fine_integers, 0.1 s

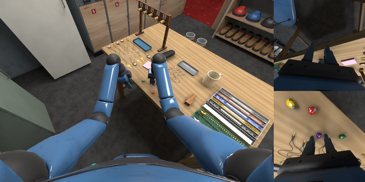R 630 -128 19, 10 -2 -100, 14 99 0, 33. L 589 40 48, 2 -35 -94, 100 -1 2, 35. Camera 102 -1 686, 56 -1 -83, -1 -100 0
62974,-12754,1859,2101,30364,-130,3313,58939,4043,4784,20297,20116,-3433,3494

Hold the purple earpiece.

62993,-12772,1231,2257,30349,-135,3313,58914,4044,4779,20297,20114,-3433,3494
